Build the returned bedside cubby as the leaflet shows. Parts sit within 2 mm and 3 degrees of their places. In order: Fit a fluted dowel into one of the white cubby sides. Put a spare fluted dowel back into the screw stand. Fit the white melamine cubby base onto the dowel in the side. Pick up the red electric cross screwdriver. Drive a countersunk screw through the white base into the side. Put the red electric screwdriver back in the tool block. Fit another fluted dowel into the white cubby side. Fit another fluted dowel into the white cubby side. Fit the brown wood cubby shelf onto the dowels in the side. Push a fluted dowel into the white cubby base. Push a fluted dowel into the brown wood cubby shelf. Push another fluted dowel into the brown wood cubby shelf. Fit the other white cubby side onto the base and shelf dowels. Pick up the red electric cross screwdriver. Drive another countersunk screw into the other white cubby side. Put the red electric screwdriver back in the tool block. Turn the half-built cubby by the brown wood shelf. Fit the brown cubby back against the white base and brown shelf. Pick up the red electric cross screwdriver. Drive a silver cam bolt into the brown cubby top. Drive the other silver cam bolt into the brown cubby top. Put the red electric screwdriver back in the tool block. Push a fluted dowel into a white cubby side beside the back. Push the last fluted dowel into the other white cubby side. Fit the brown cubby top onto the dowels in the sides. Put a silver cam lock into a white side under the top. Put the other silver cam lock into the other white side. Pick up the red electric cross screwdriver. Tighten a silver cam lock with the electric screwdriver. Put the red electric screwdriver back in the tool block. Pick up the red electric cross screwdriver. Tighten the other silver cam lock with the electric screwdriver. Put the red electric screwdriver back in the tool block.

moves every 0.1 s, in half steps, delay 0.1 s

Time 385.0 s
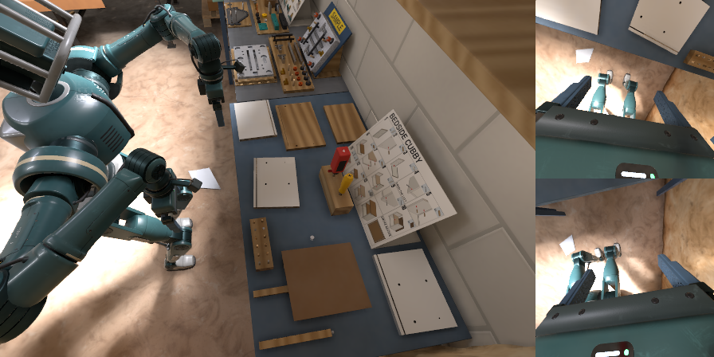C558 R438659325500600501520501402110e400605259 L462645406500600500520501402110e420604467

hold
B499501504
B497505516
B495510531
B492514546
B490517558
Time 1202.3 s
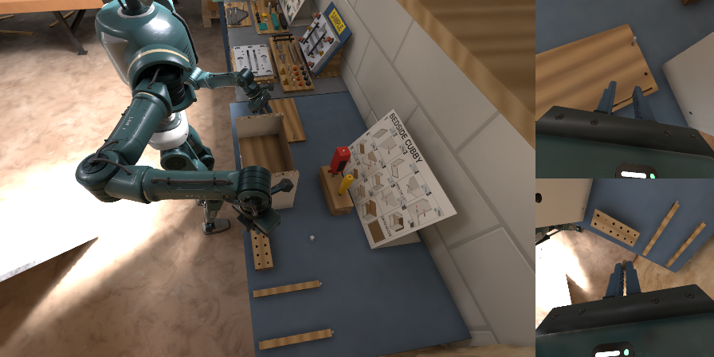C558 R497648312499600498575499434006e423604317 L507703456552582475455500410030e417683504

R538478586502500499500
R542490595
R543494601
R543494603
R544496599502500499500
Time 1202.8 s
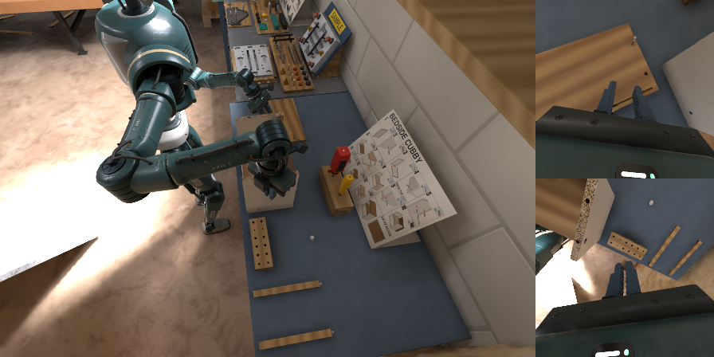C558 R506645335500600499575499434006e437605317 L507703456552582475455500410030e417683504

R541502591
R532512575
R522522556
R513526532
R505526513
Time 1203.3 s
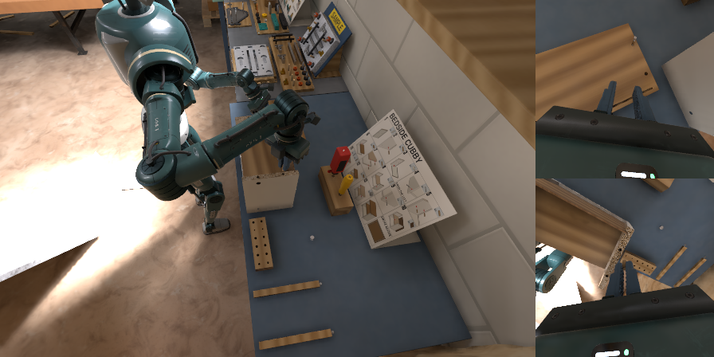C558 R514648355500600499575500434006e450606319 L507703456552582475455500410030e417683504

R501520504
R500510500
hold
hold
hold
R500502500
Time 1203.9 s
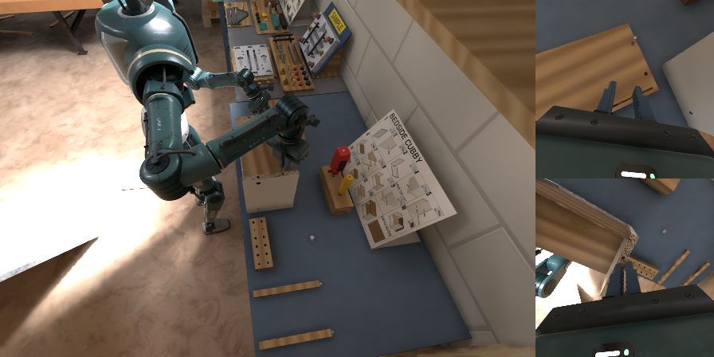C558 R515651356500600500575500434006e450606319 L507703456552582475455500410030e417683504

R498504501
R496504501
R496506501
R498514501
R500520500
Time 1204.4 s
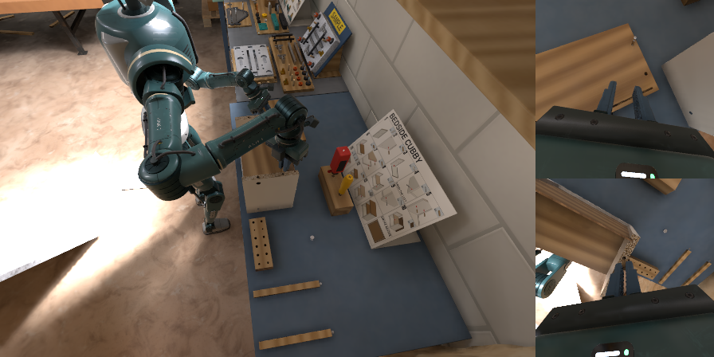C558 R514653357500600500575500434006e450606319 L507703456552582475455500410030e417683504

R500516500
R500510500
R500504500
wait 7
R501500502
hold
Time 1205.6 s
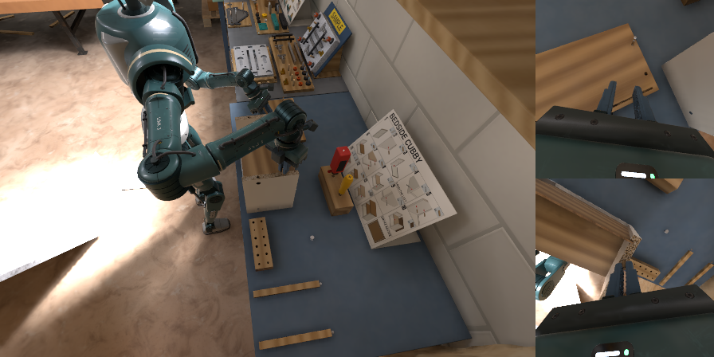C558 R514656357500600500575500434006e450606319 L507703456552582475455500410030e417683504

hold
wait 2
R498504501
R498510501
R500516500
R500518500
